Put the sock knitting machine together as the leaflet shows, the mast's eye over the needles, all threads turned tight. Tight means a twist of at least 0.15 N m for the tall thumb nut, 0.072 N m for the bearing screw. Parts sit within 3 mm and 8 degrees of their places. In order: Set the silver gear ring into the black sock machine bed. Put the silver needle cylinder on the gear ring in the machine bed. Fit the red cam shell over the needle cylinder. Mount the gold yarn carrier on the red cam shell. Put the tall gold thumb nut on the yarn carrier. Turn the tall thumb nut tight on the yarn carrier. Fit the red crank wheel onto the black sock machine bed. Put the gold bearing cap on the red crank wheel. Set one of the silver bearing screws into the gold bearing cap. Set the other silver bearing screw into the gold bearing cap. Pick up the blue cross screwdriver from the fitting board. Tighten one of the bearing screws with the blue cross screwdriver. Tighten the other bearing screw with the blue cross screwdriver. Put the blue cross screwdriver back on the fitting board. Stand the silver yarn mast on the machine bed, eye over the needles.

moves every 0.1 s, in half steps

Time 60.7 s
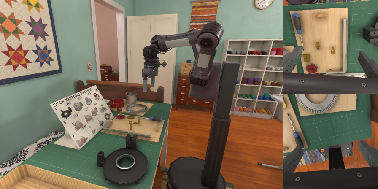C518 R528561549500600500542500591110e609477571 L513562457500600500458500409110e578489416

R504502501 L504500501
R504498501 L504498501
R504488501e499488497 L504490501e498484506
R504476501e499474497 L504476501e499470504
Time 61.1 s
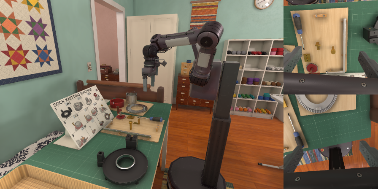C518 R528559549500600500542500591110e610476571 L513560457500600500458500409110e578488417

R504466501e496464499 L504466500e499460504
R504458501e499460497 L504458500e500454506
R502450501e502458494 L504448501e501450509
R504454501e500458496 L504452501e499452508
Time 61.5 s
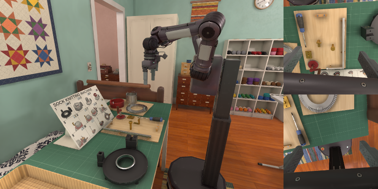C518 R528549550500600500542500591110e610467571 L513549457500600500458500409110e578479417

R504458501e499460497 L504458501e498454506
R504462500e497460497 L502462501e498456506
R504462501e497460497 L502462501e498456506
R504462501e499460497 L504462501e498456506
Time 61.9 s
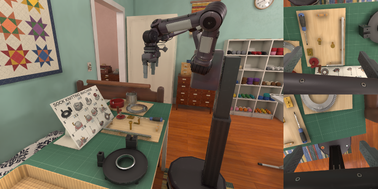C518 R528540549500600500542500591110e610458571 L513540457500600500458500409110e578470417

R504460501e499460497 L504460501e498456506
R504460501e499460497 L504460501e498456506
R504462501e497460497 L504462501e498456506
R504464501e496460499 L504462501e499456504
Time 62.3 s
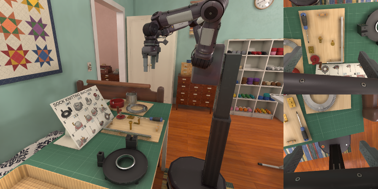C518 R528531550500600500542500591110e610449571 L513531457500600500458500409110e578461417

R504462501e496460499 L504462501e499456504
R504460500e499460497 L504460501e498456506
R504462500e497460497 L504462501e498456506
R504464501e496460499 L504464501e497456503
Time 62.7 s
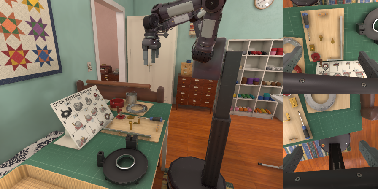C518 R528522549500600500542500591110e610439571 L513522457500600500458500409110e578452417

R504470501e494462500 L504470501e496460500
R504482501e494472500 L504480501e496470500
R504494501e496488499
Re499498497
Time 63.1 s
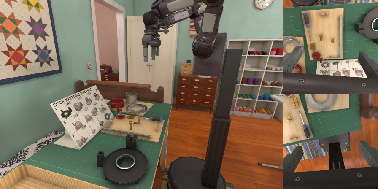C518 R528518549500600500542500591110e609433571 L513519457500600500458500409110e578446416

hold
hold
R504498501
hold
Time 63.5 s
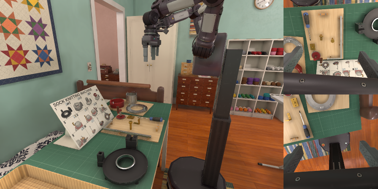C518 R528518549500600500542500591110e609433571 L513519457500600500458500409110e578446416

B500501494
B501503483
B502505471
B503507460
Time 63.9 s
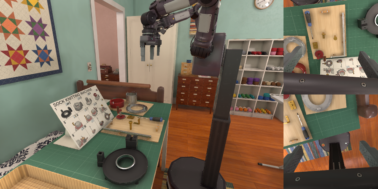C518 R530518555500600500547500588110e611433571 L509519463500600500453500412110e572446418

B503508449
B504510440
B504511433
B505512428
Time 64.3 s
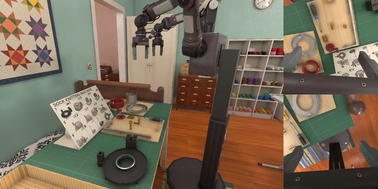C518 R537518570500600500563500577110e620433570 L499519485500600500437500423110e554446427

B505512426
L504500500 B505512426
B504512427
B504512431
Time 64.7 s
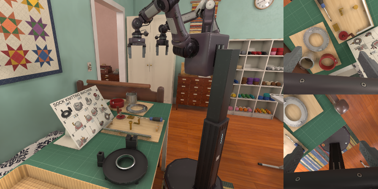C518 R549518586500600500579500561110e630433567 L492519511500600500421500439110e533446443

B504510437
B504509445
R504502500 B503508454
B502506465
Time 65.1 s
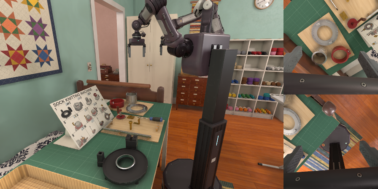C518 R560518595500600500588500547110e637433563 L492519531500600500412500453110e520446458

B501503478
B501501490
hold
hold
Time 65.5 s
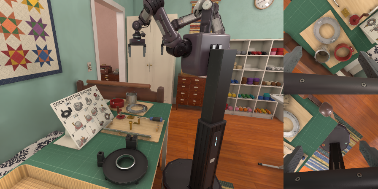C518 R562518597500600500589500545110e639433562 L492518534500600500411500455110e517446462

hold
hold
L506520491500504500460
L507542481500508500460
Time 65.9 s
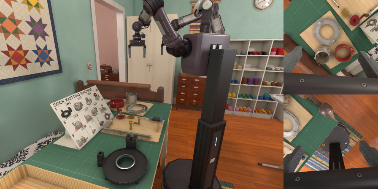C518 R562518597500600500589500545110e639433562 L493522533500600500410500457110e517447461

L508566469500514500460
L508584458500518500500
L510598452502520501460
L512606449501522503460e488540465
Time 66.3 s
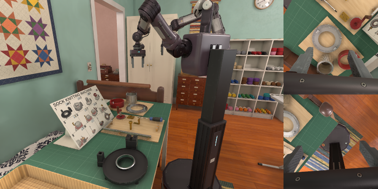C518 R562518596500600500589500545110e639433562 L494541524501600501405501470060e512456453

L513610451499524502468e493528476
L515610457500524500500e491524486
L516610465500524500500e482522497
L517608479499526502500e469526513
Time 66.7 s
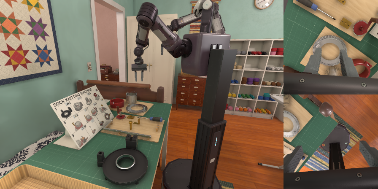C518 R562518597500600500589500545110e639433563 L496566515501600500401501489035e509463449

L517604496499526502500
L519600512500526500500
L522594530502526501500
L524586544501526503500
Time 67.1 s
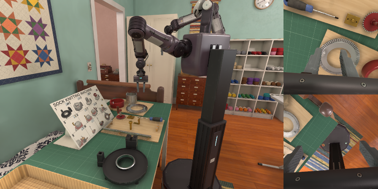C518 R562518597500600500589500545110e639434562 L500588520501600500400501509035e496476457

L522568552499524502500
L520554553500520500500
L517550550502516501500
L519560555501518503500e504654538
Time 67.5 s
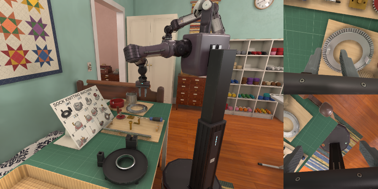C518 R562518597500600500589500545110e639433562 L504601531501600500403501524035e489510461

L524570565499524502500e505626564
L524576565499522502500e502582570
L519578550499516502500e499544556
L510564530502510501500e499518536
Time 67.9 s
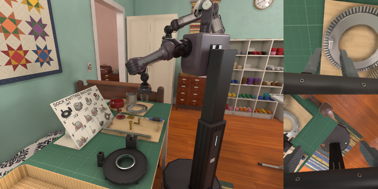C518 R562518597500600500589500545110e639433562 L508617544500600499408501539035e490531475

L504544510e498502516
L503524499e497496507
L501510496
hold
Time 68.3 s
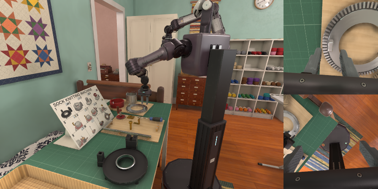C518 R562518596500600500589500545110e639433562 L508622544500600500408500539035e489531477

hold
hold
hold
L503500499
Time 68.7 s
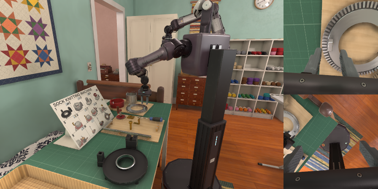C518 R562518597500600500589500545110e639434562 L508622545500600500408500539035e489531477

hold
L503500497
L505500498
hold
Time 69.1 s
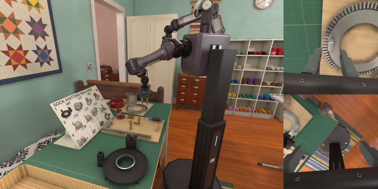C518 R562518597500600500589500545110e639433562 L508622544500600500408500539035e489531477

hold
hold
hold
L503518499
L501536498
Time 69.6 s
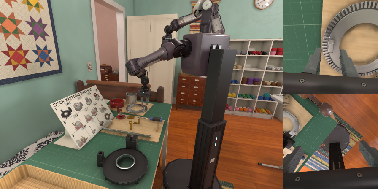C518 R562518597500600500589500545110e639433562 L508624544500600500408500539035e489532477

L501544498499500502500
L501544498
L503538499
L503528499
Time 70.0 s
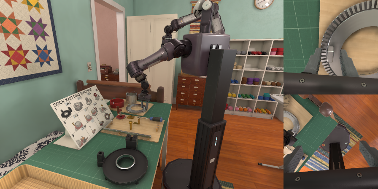C518 R562518597500600500589500545110e639434562 L508633544500600500408500539035e491535478

L503516499
hold
hold
L503500499500500500465
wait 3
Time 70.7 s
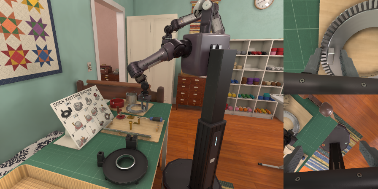C518 R562518597500600500589500545110e639434562 L508634544500600500408500539035e491536478

hold
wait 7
L502502501
hold
hold
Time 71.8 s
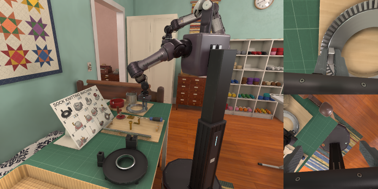C518 R562518597500600500589500545110e639434562 L508634544500600500408500539012e491536478

L502482501
L502458501
L499426502
L502398501
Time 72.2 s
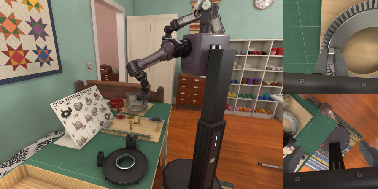C518 R561518597500600500589500545110e639434562 L508626545501600499408502539012e490533477

L502388501e479444498
L501394498e478436502
L497416490e483440493
L493438480e491450479
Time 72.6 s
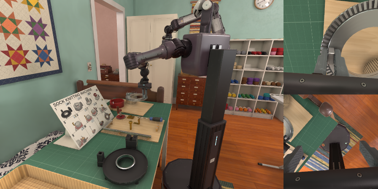C518 R562518597500600500589500545110e639433562 L508604544501600499408501539012e486521476

L481456456501498503500e500444452
L470470428
L464480402501496503500
L460488389
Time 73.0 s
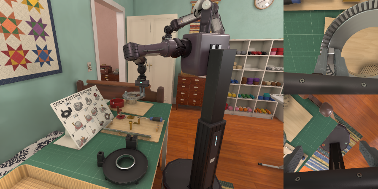C518 R561518597500600500589500545110e639433562 L501597529502600499407502538012e488505461

L461492386500496504500
L466494385500494504500
L470494385500494504500
L473494384500494504500e570416453
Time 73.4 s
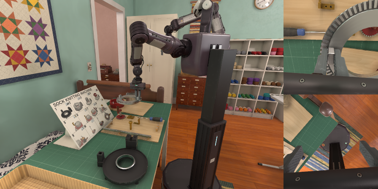C518 R562518597500600500589500545110e639433563 L494596503502600500406502535012e500481446

L476494383500494504500
L479494380500494504500
L484494377500494504500
L488494379500492504500
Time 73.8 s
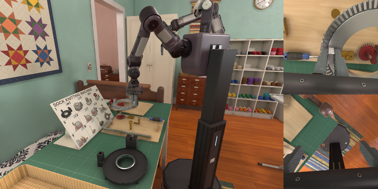C518 R562518597500600500589500545110e639433563 L489596477502600500405502531012e514467440

L492494380
L496494380499494504500
L500494380499492504500
L504494381500494504500e537486487
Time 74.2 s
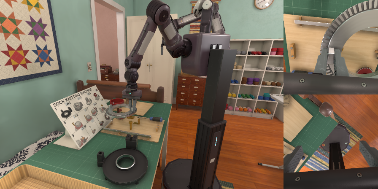C518 R562518597500600500589500545110e639433563 L487595454502600500404502527012e523461438

L508494378500494504500
L512494378500494504500e517490500
L518494378499494504500e490486520
L521494381499494504500e486494514
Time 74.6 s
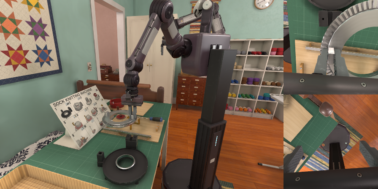C518 R562518596500600500589500545110e639434563 L489595423502600500403501523012e524459438

L523494382499494504500
L528494382
L532496381500496504500
L535498385500494504500
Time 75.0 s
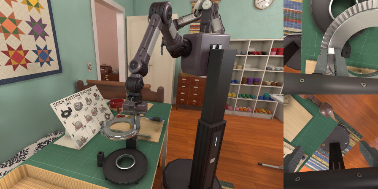C518 R561518597500600500589500545110e639433563 L495594397502600501402501520012e525464435

L534506399
L529516421499498504500
L518532449499498504500e521542468
L508548473e534550462
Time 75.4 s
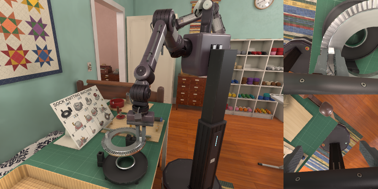C518 R562518596500600500589500545110e639433563 L501599379502600500402501518012e528473427

L503570493e546568456
L502586501e550586455
L501586503e542592465
L501572503e535582477
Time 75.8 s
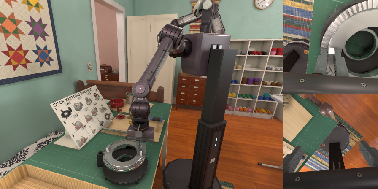C518 R562518596500600500589500545110e639434563 L501617378502600500402502517012e536492419

L501552503e527558487
Re498500495 L503532503e517540494
L500514504
hold
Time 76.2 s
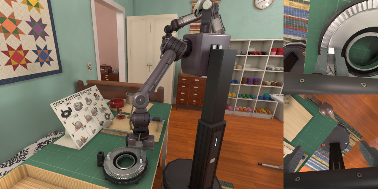C518 R562518596500600500589500545110e639434563 L501626378502600500402502517012e540503417

hold
L500496500500500506500
hold
hold
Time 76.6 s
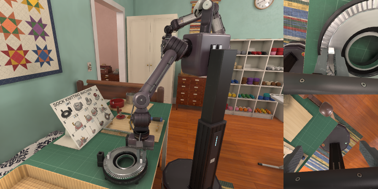C518 R562518596500600500589500545110e639434563 L501626378500600499402501517012e540502417

hold
hold
L502498501502500505500
L500498500
hold
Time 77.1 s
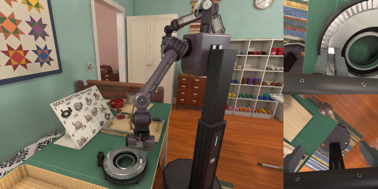C518 R562518596500600500589500545110e639434563 L501626378500600500402500517012e541503417

hold
hold
L502498501
L504502501
L506504500
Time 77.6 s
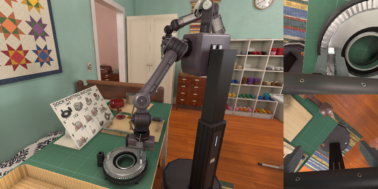C518 R562518596500600500589500545110e639434563 L501626378500600500402500517012e540503417

L504506500
L503508499
L500508500e505508498
Re498500495 L500504500e507510498
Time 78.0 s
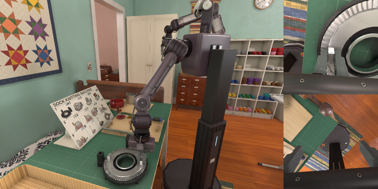C518 R562518596500600500589500545110e639434563 L501628378499600500402499517012e541505417

L502500501500498504500
hold
L502500501
hold
L502504501500500500523
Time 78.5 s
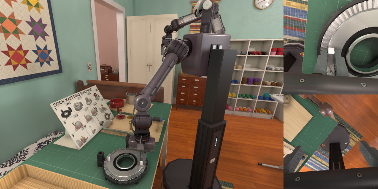C518 R562518596500600500589500545110e639434562 L502628378499600500401499517012e541506417

hold
hold
hold
hold
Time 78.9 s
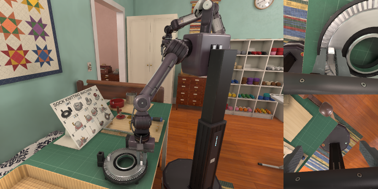C518 R562518597500600500589500545110e638434562 L501629378500600500401500517023e541506417

hold
hold
hold
L502488501
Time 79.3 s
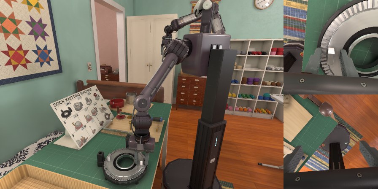C518 R562518597500600500589500545110e639434562 L502628378499600500401499517035e541506417

L502468501
L501454503
L498448510500502500500
L489452532
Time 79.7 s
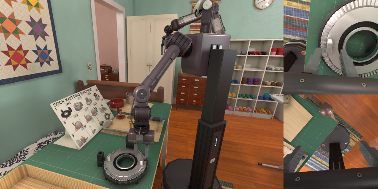C518 R562518596500600500589500545110e639434562 L501618380499600500402499517035e543498417

L479462565500502500500
L468472591e485444511
L462482607500502500500e454436523
L462488616500504500500e435438532
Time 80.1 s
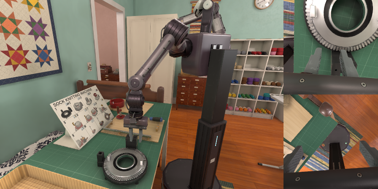C518 R562518596500600500589500545110e638433562 L493612401499600499402500519035e540486419

L465492620502504501500e444452532
L470492619502504501500e463474522
L470490619500504500500e460478525
L472490618500504500500e457482526
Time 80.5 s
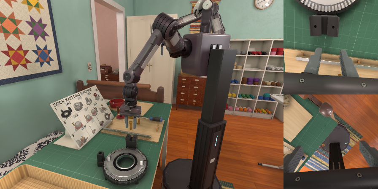C518 R562518597500600500589500545110e638434562 L485610428499600499402500522035e529478425

L476492620502504501500e465498518
L477492622502504501500
L480490621500504500500
L484490621501504498500
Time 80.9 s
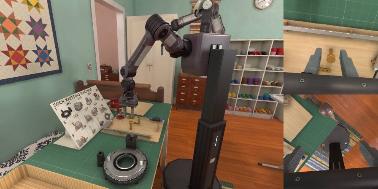C518 R562518597500600500589500545110e639433562 L480607456499600499403500525035e520479429

L485490623501504498500e456528519
L487492624500506500500e453534522
L490490623e447536531
L494490623500504500500e444540538
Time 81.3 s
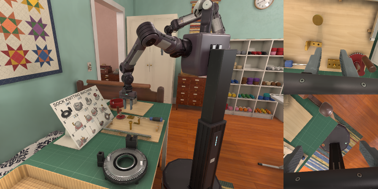C518 R562518597500600500589500545110e639433562 L477605483500600499404500528035e509486435

L498490624500506500500e444544544
L501492623500506500500
L503490624500504500500
L504490624500504500500
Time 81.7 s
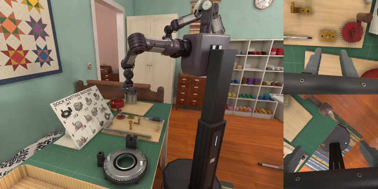C518 R562518597500600500589500545110e639434562 L476603511500600499405500532035e496497447

L507490623500504500500
L511490623500504500500
L513490624502504501500e461540599
L516490623502504501500
